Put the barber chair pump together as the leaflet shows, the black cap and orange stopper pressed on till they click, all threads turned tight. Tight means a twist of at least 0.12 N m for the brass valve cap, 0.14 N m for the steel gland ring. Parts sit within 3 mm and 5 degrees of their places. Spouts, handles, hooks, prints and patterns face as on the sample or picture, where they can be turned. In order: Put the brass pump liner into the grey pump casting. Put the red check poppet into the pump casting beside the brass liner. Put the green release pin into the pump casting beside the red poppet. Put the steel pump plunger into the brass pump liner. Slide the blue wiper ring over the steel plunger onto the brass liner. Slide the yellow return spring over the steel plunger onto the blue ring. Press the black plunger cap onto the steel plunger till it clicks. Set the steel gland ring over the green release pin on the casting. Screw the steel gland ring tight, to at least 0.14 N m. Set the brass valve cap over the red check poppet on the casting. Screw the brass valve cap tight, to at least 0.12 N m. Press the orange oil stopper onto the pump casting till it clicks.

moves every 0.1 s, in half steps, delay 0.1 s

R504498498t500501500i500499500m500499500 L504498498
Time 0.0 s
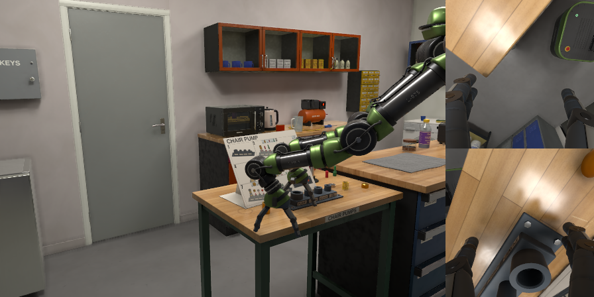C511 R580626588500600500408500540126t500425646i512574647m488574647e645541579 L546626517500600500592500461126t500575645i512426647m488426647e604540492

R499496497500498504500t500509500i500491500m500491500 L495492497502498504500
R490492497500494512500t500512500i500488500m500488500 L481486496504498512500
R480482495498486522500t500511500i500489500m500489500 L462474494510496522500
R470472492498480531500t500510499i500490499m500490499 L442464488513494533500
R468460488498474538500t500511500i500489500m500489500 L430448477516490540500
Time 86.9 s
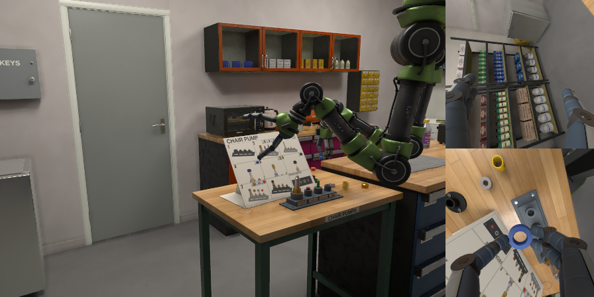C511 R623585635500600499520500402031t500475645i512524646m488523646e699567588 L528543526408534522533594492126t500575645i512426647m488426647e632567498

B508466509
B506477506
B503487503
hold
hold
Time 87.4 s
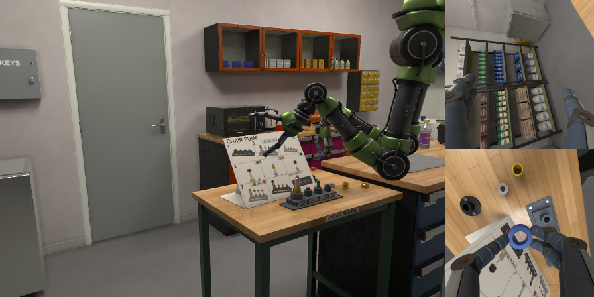C511 R626585646500600499522500402031t500475645i512524646m488523646e703567603 L533543535408534519533594493126t500575645i512426647m488426647e639567511

hold
hold
hold
hold
hold
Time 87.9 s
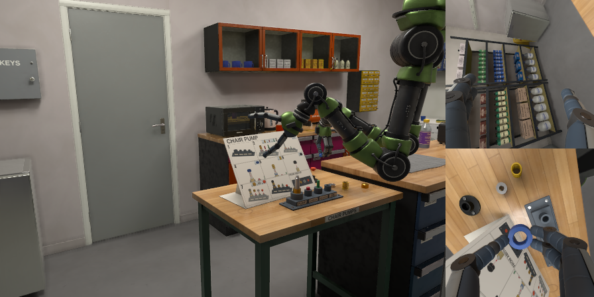C511 R625585645500600500522500402031t500475645i512524646m488523646e703567603 L532543534408534520533594493126t500575645i512426647m488426647e639567511

hold
hold
hold
R489500483500498500500
R473502469500494500500
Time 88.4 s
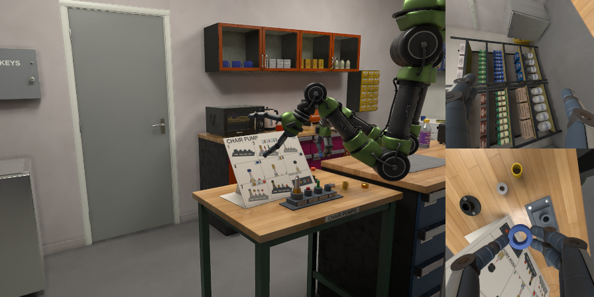C511 R626585645500600500522500402031t500475645i512524646m488523646e703567603 L533543534408534520533594493126t500575645i512426647m488426647e640567512

R449506444500490500500
R431508425500486500500
R414510407500486500500
R405510395500486500500
R401512389499486502500
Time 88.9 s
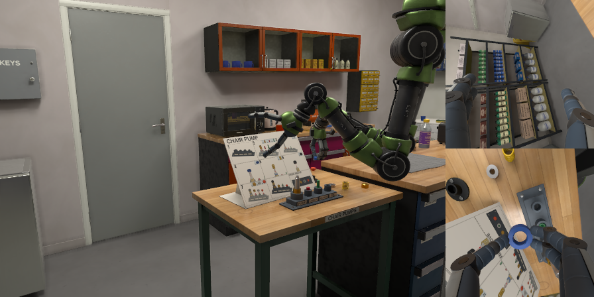C511 R614586633500600500529500404031t500475645i512524646m488523646e698566603 L533543534408534520533594493126t500575645i512426647m488426647e639567512

R401512389499488502500
R401514389499488502500
R402514392500490500500
R407516396
R415518405499494502500
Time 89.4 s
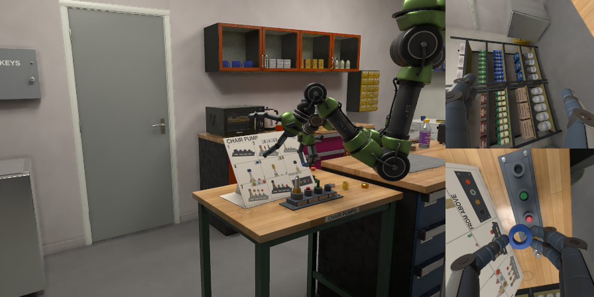C511 R594589612501600501537500407031t500475645i512524646m488523646e684562599 L532543534408534520533594493126t500575645i512426647m488426647e639567512

R431520423
R450522442499498502500
R471516467
hold
R498502495
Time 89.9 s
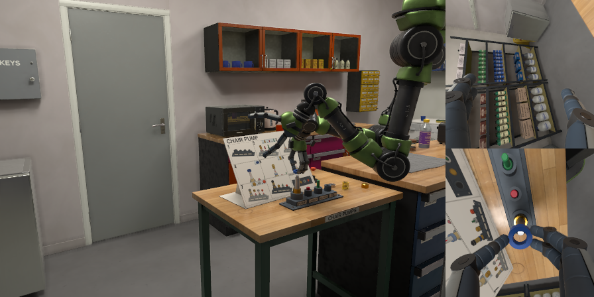C511 R582593599500600501538500408031t500475645i512524646m488523646e673557594 L532543534408534520534594493126t500575645i512426647m488426647e640567512

hold
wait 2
R504500499
R504504501
R504508501
R504510501
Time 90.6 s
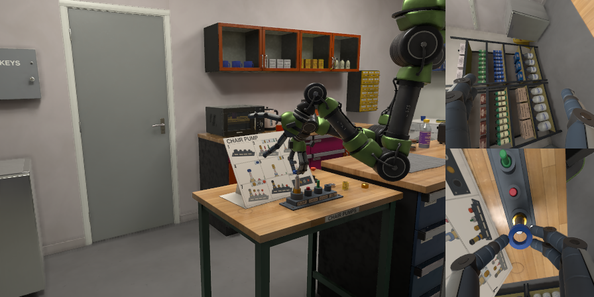C511 R582593599500600500538500408031t500475645i512524646m488523646e673557594 L532543534408534520533594493126t500575645i512426647m488426647e640567512

R504512501
R502512501
R503514499
R503514499
R504514499
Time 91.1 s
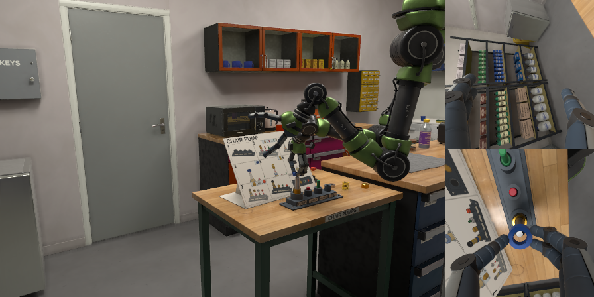C511 R582596599500600500538500408031t500475645i512524646m488523646e673557594 L532543534408534520533594493126t500575645i512426647m488426647e640567512

R504514501
R504514501
R502514501
R502514501
R504516501
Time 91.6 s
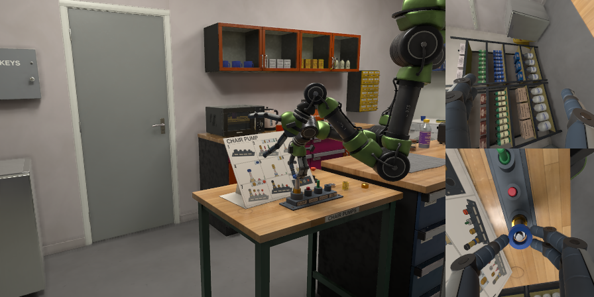C511 R582599599500600500538500408031t500475645i512524646m488523646e674558594 L532543534408534520533594493126t500575645i512426647m488426647e640567512

R504516501
R504516501
R502514501
R503514499
R503514499
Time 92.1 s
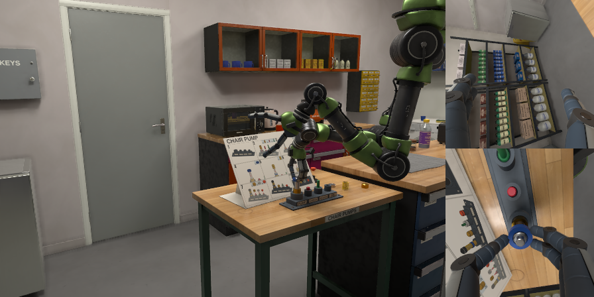C511 R582602599500600500538500408031t500475645i512524646m488523646e674558594 L532543534408534520533594493126t500575645i512426647m488426647e640567512

R504514499
R504514501
R504514501
R502516501
R502516501
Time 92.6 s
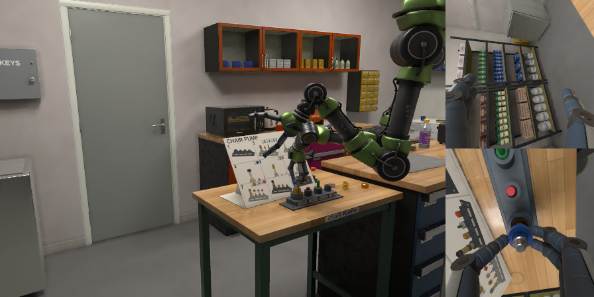C511 R582605599500600500538500408031t500475645i512524646m488523646e674558594 L532543534408534520533594493126t500575645i512426647m488426647e640567512

R502516501
R504514501
R504514499
R504514499
R503514499
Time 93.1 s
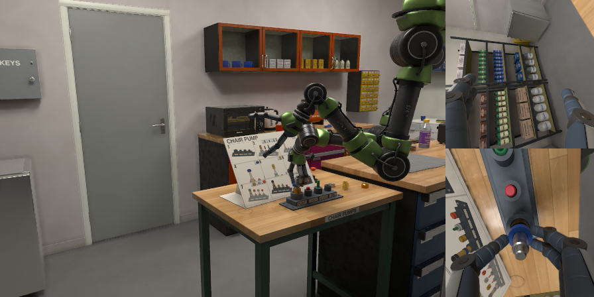C511 R582608599500600500538500408031t500475645i512524646m488523646e675558594 L532543534408534520533594493126t500575645i512426647m488426647e640567512

R502514501
R502512501
hold
hold
hold
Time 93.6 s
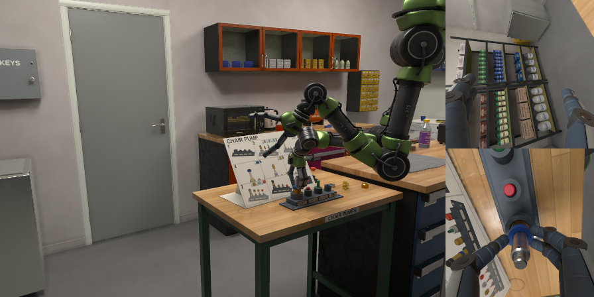C511 R582611599500600500538500408031t500475645i512524646m488523646e675558594 L532543534408534520533594493126t500575645i512426647m488426647e640567512

hold
Rt500502500i500498500m500498500
R504498501500502500500t500499500i500499500m500499500
Rt500498500i500502500m500502500
Rt500497500i500503500m500503500
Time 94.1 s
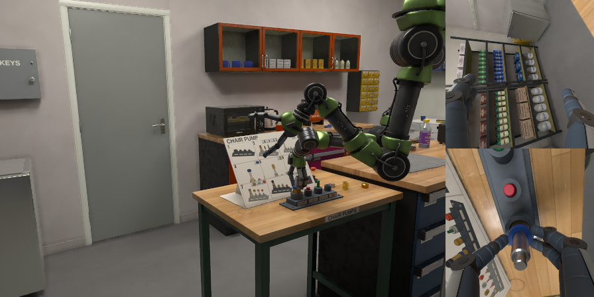C511 R582611599500600500538500408032t500475645i512524646m488523646e675558594 L532543534408534520533594493126t500575645i512426647m488426647e640567512

Rt500497500i500504500m500504500
Rt500494500i500506500m500508500
hold
Ri500504500
hold
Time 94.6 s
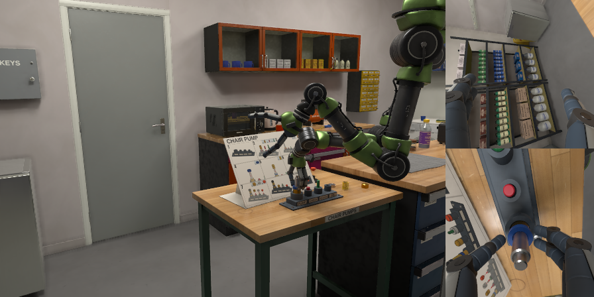C511 R582611599500600500537500407045t500468645i512530646m488530646e675558594 L532543534408534520533594493126t500575645i512426647m488426647e640567512

R503494499
R503488499
R503470499t500499500
R504448501
R504418501
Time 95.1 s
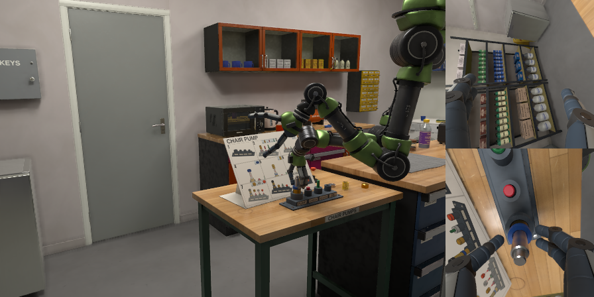C511 R582609599500600500537500407048t500467645i512532646m488532646e674558594 L532543534408534520533594493126t500575645i512426647m488426647e640567512

R512398508t500503500i500498500m500497500
R543414530m500498500
R580446555498502499500m500498500
R612484575498504499500t500502500i500498500m500498500
R625504586t500499500i500501500m500500501
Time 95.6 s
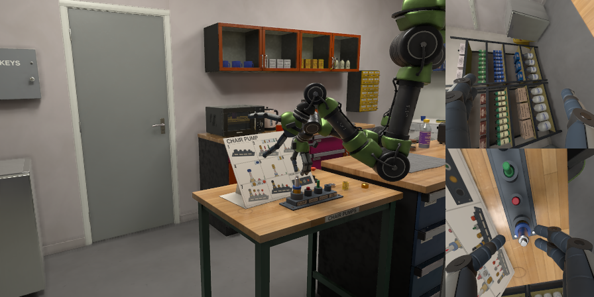C511 R588594603500600500537500407044t500469645i512530646m488530646e677559595 L532543534408534520534594493126t500575645i512426647m488426647e640567512

R630514588500506500500t500500501i500499500m500499500
R629518587500508500500
R629522585500510500500
R627522586500512500500
R629524587501514498500
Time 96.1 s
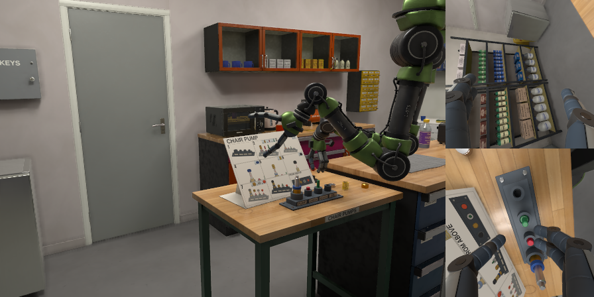C511 R613597620499600499533499405043t500469646i512530646m488529647e699566600 L533543534408534520533594493126t500575645i512426647m488426647e640567512

R629522587501518498500
R629524585503520499500
R629526585503522499500
R627530584502526501500
R624536583500528500500
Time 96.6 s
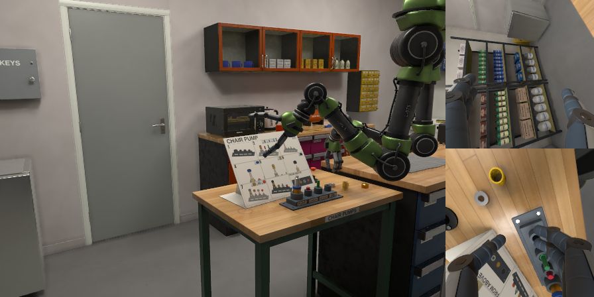C511 R637602637500600499521499402043t500469646i512530646m488529647e720567598 L533543534408534520533594493126t500575645i512426647m488426647e639567512

R615548576500526500500
R602558567501524498500
R575562547
R549558530503510499500
R524540515
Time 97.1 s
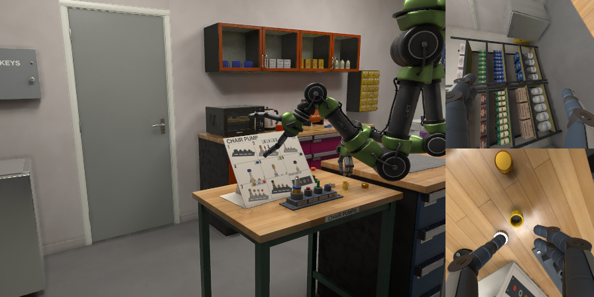C511 R656612650500600499505499400043t500469646i512529646m488529647e731565590 L533543534408534520533594493126t500575645i512426647m488426647e639567512

R513522506
hold
hold
hold
R503512499
R503526499
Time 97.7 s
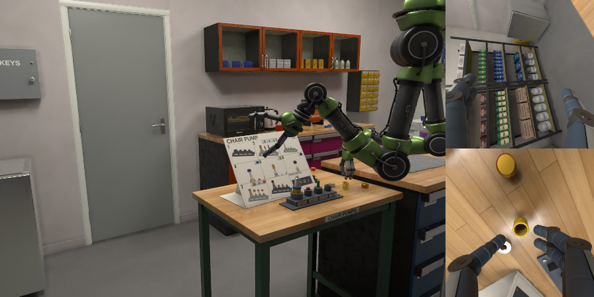C511 R658616652500600500504500400043t500469646i512529646m488529647e732565589 L533543534408534520533594493126t500575645i512426647m488426647e639567512

R503544499
R503552499
R503552499
R502542501t500505499i500496500m500496500
R502528501t500506499m500495500
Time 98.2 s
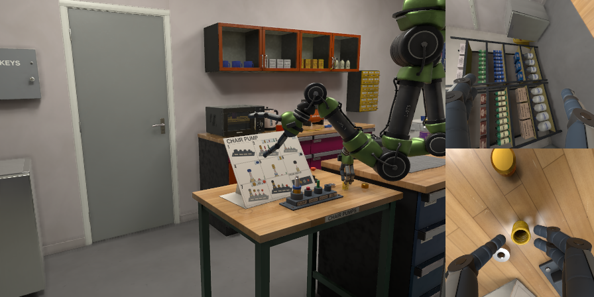C511 R658623652500600500504500400043t500469646i512529646m488529647e732565589 L533543534408534520533594493126t500575645i512426647m488426647e639567512

R502514501500502500500t500506500i500496500m500495500
Rt500505500i500496500m500495500
R501500498500500500500t500504500i500496500m500495500
Rt500505500i500496500m500495500
Rt500505500i500496500m500495500
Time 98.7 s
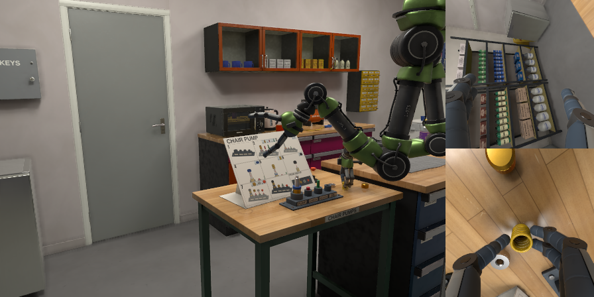C511 R658627652500600500504500400029t500477645i512524646m488523647e732565589 L533543534408534520533594493126t500575645i512426647m488426647e639567512

R503500499t500499500i500496500m500499500
Rt500501499i500501500
Rt500505499i500499500m500496499
Rt500509497i500497499m500494498
Rt500510497i500494498m500492498
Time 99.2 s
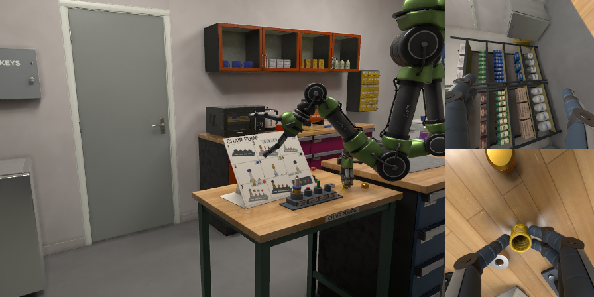C511 R658627652500600500504500400027t500478645i512522646m488521647e732565589 L533543534408534520533594493126t500575645i512426647m488426647e639567512

R503494499i500493498
R501488498
R496474494500498500500
R485462488500494500500
R462448474500488500500
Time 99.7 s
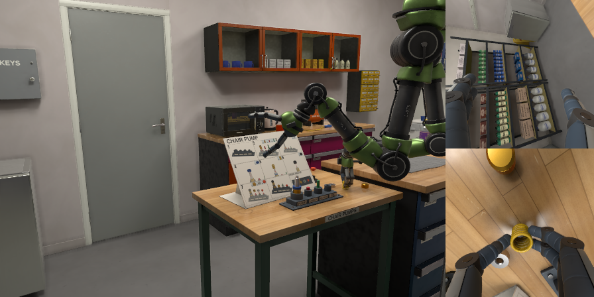C511 R658626652500600500504500400024t500480645i512521646m488521647e732565589 L533543534408534520533594493126t500575645i512426647m488426647e639567512

R439440457500482500500
R419436442500476500500
R405436433499474502500
R398436427499474502500
R395436425499474502500
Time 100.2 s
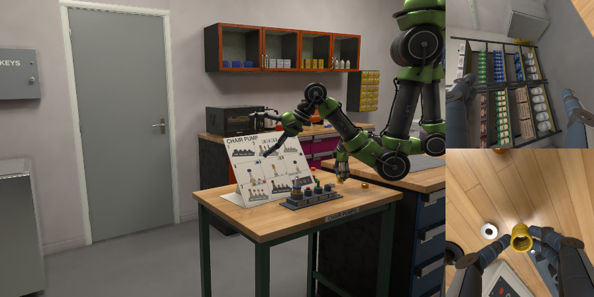C511 R647615644500600500516500401024t500480645i512521646m488521647e729566594 L533543534408534520533594493126t500575645i512426647m488426647e639567512

R395436423500476500500
R393436423500476500500
R393438423498480499500
R393438423497482501500
R393438425497484501500
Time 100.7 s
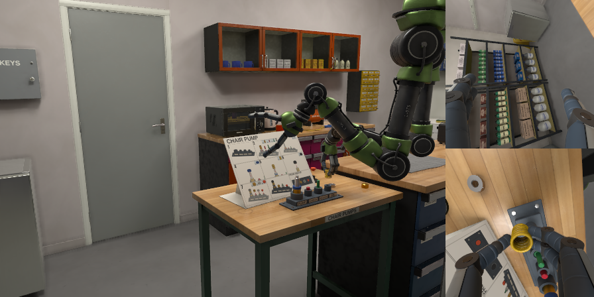C511 R626603630500600501531500405024t500480645i512521646m488521647e715567600 L533543534408534520533594493126t500575645i512426647m488426647e639567512

R393438425499484502500
R393438425500486500500
R393438423500488500500
R393442423500490500500
R393448423499492502500
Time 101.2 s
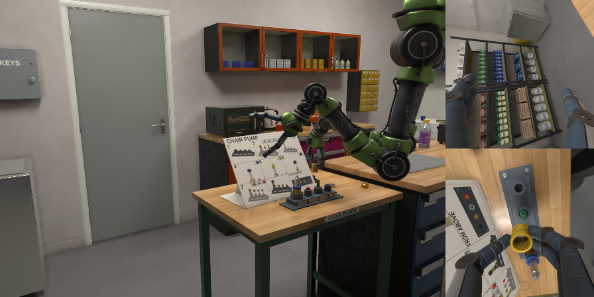C511 R605592615500600500541500409024t500480645i512521646m488521647e694565600 L532543534408534520533594493126t500575645i512426647m488426647e639567512

R397464426499494502500
R405480433499494502500
R429504448
R454520467
R479522482497500501500
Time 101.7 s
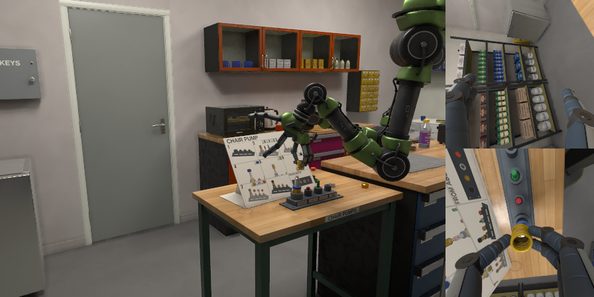C511 R585586602500600501545500411024t500480645i512521646m488521647e675558595 L532543534408534520534594493126t500575645i512426647m488426647e640567512

hold
Rt500507498m500491497
hold
hold
hold
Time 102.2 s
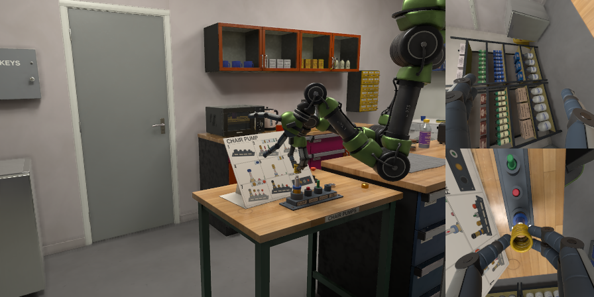C511 R582589599500600500545500411024t500480645i512521646m488521647e673557594 L533543534408534520533594493126t500575645i512426647m488426647e640567512

R502502501
R504504501
R503508503498500499500
R505510504496500501500
R503512503
